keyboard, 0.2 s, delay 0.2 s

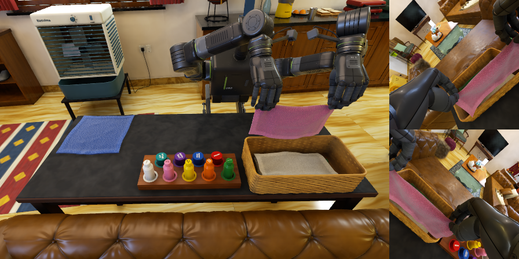R 206 335 520, -1 100 0, 18 1 -98, 0, tips 17 46 121, 22 61 126, 3 56 125, -13 52 122, -28 54 109. L 404 333 521, 0 100 0, 16 0 99, 0, tips 15 -46 121, 16 -60 126, 4 -57 125, -13 -51 122, -27 -54 110. Base. Camera 572, -1 64 77, 100 2 0

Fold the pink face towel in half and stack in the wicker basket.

R> d8 f18 s4 L> d7 f17 s4
